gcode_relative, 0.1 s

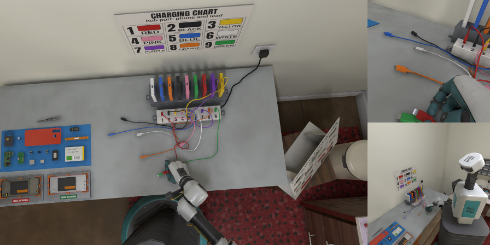R 305 -273 830, 18 42 -89, 94 -35 3, 1, tips 18 35 106, 18 58 107, 7 45 63, -10 43 56, -22 41 51. Base. Camera 262 -350 2091, 14 -9 -99, -56 -83 -1

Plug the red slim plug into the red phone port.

G91 G1 X0.1 Y0.6 Z0.3 A-0.2 B0.1 C0.5 S0.4
M100 (middle) 0.0 -0.7 0.9
